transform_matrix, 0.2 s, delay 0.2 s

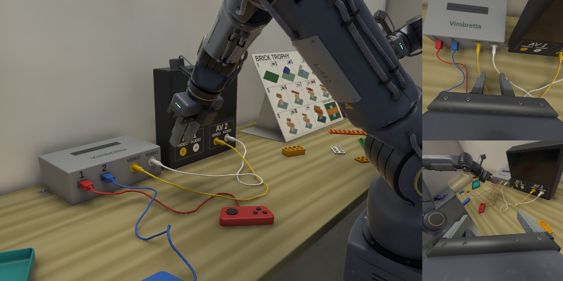R 342 -99 270, 29 86 -42, 85 -44 -30, 110. L 515 295 130, 50 7 -87, 14 -99 0, 31. Camera -126 736 365, 74 -61 -29, -63 -77 1
right matrix: 0.442 0.848 0.293 0.342 0.271 -0.438 0.857 -0.099 0.855 -0.299 -0.423 0.270; gripper: 0.110
left matrix: 0.858 0.139 0.495 0.515 0.121 -0.990 0.068 0.295 0.500 0.001 -0.866 0.130; gripper: 0.031

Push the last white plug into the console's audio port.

right matrix: 0.441 0.848 0.295 0.342 0.270 -0.439 0.857 -0.099 0.856 -0.299 -0.423 0.270
left matrix: 0.859 0.138 0.492 0.497 0.122 -0.990 0.066 0.292 0.497 0.003 -0.868 0.140
